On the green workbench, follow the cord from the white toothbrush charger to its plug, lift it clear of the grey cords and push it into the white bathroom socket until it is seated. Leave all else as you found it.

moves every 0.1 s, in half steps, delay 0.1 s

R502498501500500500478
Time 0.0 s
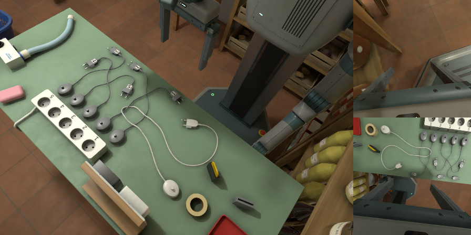C562 R512620364500600500426500567128e451588410 L601819334474594480440500580128e662690380

R508508494499506504500e502490494
R516524484499518508460e507476481
R527544471498532516461e515450463
R538564458498546525479e529430436 L502498501
R545576450496554530500e542408415
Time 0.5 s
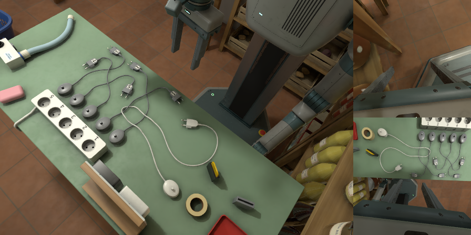C562 R515626360493600500436495577056e453582405 L601819334474594480440500580128e661690380

R548584447495558532500e559400398
R547586444491560533500e571418387
R547586444488562534500e588436374
R547588444484562533500e601462370
R547586444482560534500e607488370
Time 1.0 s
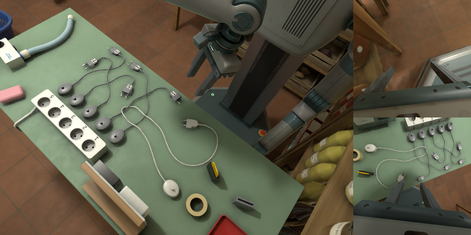C562 R524643350471596503473489596056e467567382 L601819334474594480440500580128e662690380

R546588446480558533500e609512377
R544592448480554533500e615514383
R531586460483542526500e597516411
R513576475488528517500
R500554489
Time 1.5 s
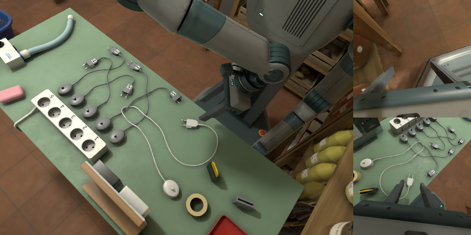C562 R532660340454589505508498600056e488569362 L601819334474594480440500580128e662690380

hold
hold
hold
hold
hold
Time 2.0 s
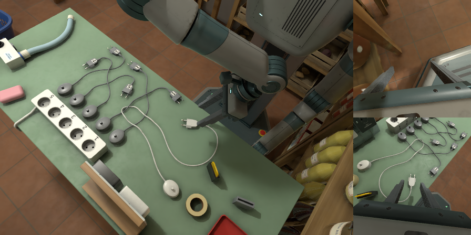C562 R531664340453588505510500599056e488572361 L601819334474594480440500580128e662690381

hold
hold
R501498504
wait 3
R499502504
R490520505
R481540506500498500500
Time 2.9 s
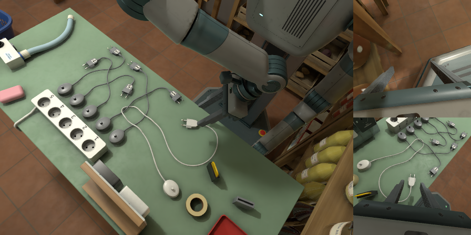C562 R531664340453588505510500599056e488572361 L601819334474594480440500580128e662690380

R473560505
R471566505
R475562506
R481552506497498501500
R488542504
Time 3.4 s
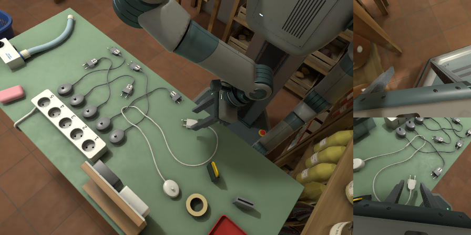C562 R526674341453588505509500600056e486579362 L601819334474594480440500580128e662690380

R490536503
R495524502500500500500
hold
hold
hold
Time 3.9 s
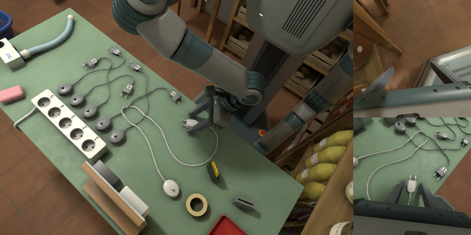C562 R524681341453588504509500600056e485583363 L601819334474594480440500580128e662690381

R499500502
R499498502500500500460
R499498502500500500460
R500498500500500500460
R501498503500500500490
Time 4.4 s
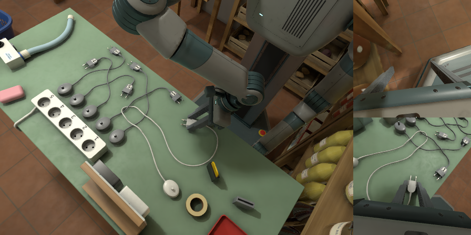C562 R524681341453588504509500600034e485583363 L601819334474594480440500580128e662690380

R501496503500500500490
R500480500498500499490
R497460497
R489436490
R483416483500500500500
R474400476
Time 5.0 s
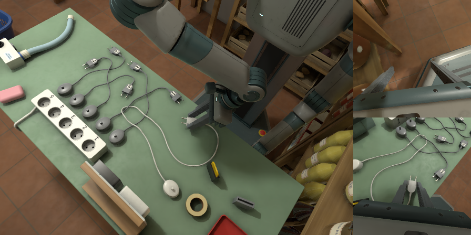C562 R524675340453588503509501600034e484580363 L601819334474594480440500580128e662690381

R471394473
R475406474
R481426481e494442517
R489454490
hold
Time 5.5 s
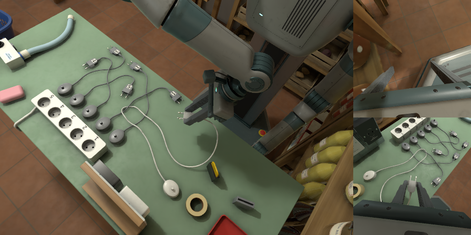C562 R519657335453588504509500600034e481565368 L601819334474594480440500580128e662690380

R498490499
hold
hold
hold
R492490480500486500500
R482482455500470500500
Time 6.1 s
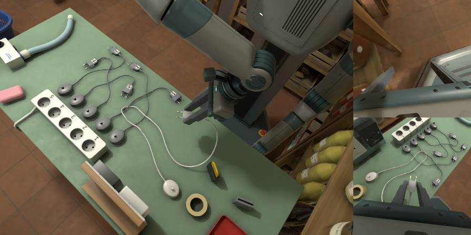C562 R519656334453588504509500600034e481564368 L601819334474594480440500580128e662689380

R467472425500450500500
R458468403500436500500
R452470388497426501500
R450476383497422501500
R450488381498420499500
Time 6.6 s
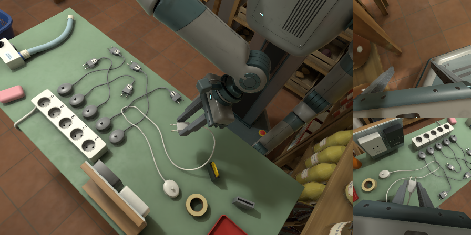C562 R512651318455588488473500596034e478560373 L601819334474594480440500580128e662689380

R450500381498420499500
R450516381500420500500
R451530385498426499500
R458542407498444499500
R466546433498466499500
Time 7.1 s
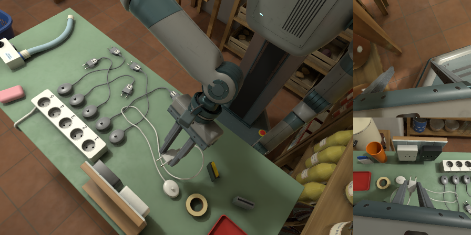C562 R503653295467589468429499570034e472565377 L601819334474594480440500580128e662689380

R479536463
hold
hold
hold
hold
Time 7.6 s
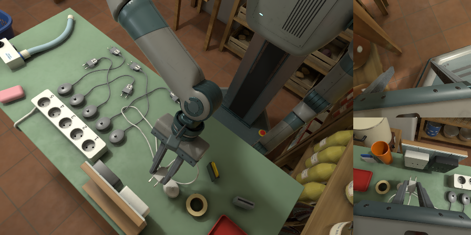C562 R499659288471589464422500563034e472569377 L601819334474594480440500580128e662689380

R488498487
R474498472
R465498460e511504487
R464500458
R468498463
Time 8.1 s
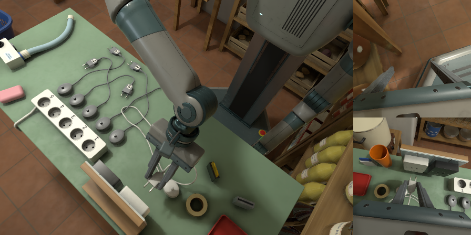C562 R495659283471589464422500563034e473570375 L601819334474594480440500580128e662690380

R474498472
R480498478
R483498481
R488498487
R492498493
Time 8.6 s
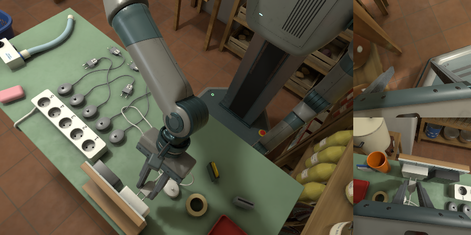C562 R491659278471589464422500563034e474571374 L601819334474594480440500580128e662690380

hold
hold
R496498499
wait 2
R492498493
R487498489
R483498483
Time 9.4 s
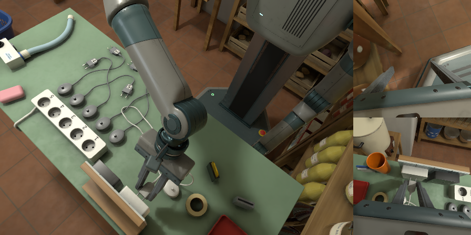C562 R490659277472589465422500563034e474572373 L601819334474594480440500580128e662690380

R481498483
R481498483
R478498479497500503500
hold
R479498480
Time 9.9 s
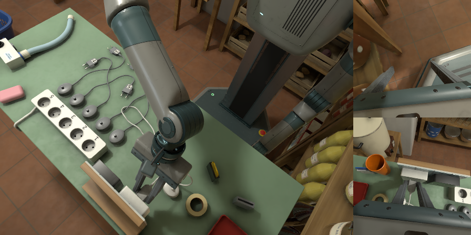C562 R489659275472590465422500563034e475573373 L601819334474594480440500580128e662690380

hold
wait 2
R490498492
R493498495
R497498501
R502498505
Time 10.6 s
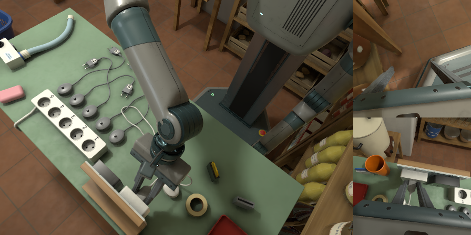C562 R489659275472590465422500563034e475573372 L601819334474594480440500580128e662690380

R502498505
hold
hold
hold
R502498505500500500522
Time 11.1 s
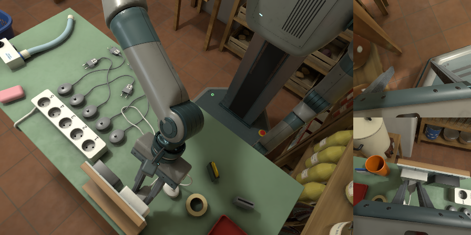C562 R489659275471589464422500563034e474572373 L601819334474594480440500580128e662690380

hold
hold
hold
R501494503
R507478509
R515456518
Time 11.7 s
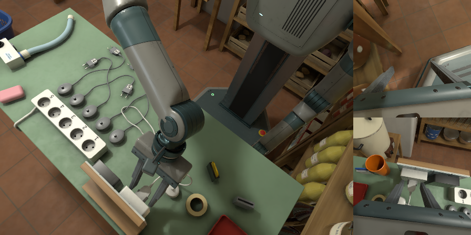C562 R489659276471589464422500563056e474572373 L601819334474594480440500580128e662690380

R524434529
R531420538
R539408545
R544404551
R539414547
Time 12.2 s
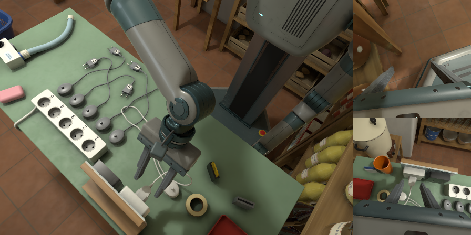C562 R494646282471588463422500563056e473561378 L601819334474594480440500580128e662690380

R532432541
R520458526
hold
hold
hold
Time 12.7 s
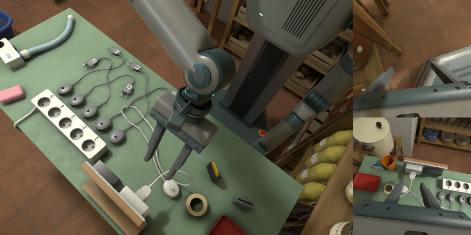C562 R499635288471588463422500562056e473555381 L601819334474594480440500580128e662690380

hold
hold
hold
hold
hold
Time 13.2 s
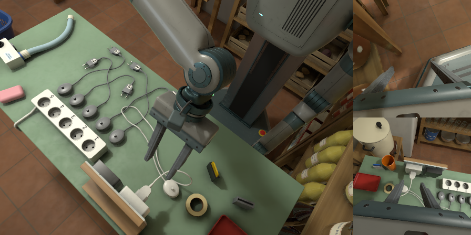C562 R499635288471589464422500563056e473555381 L601819334474594480440500580128e662690380

hold
hold
hold
hold
hold
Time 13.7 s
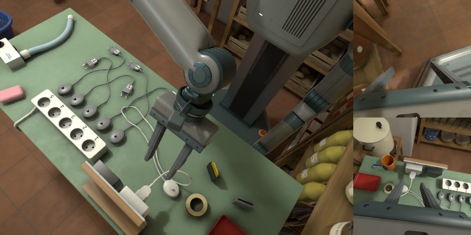C562 R499635288471589464422500563056e473555381 L601819334474594480440500580128e662690380

done
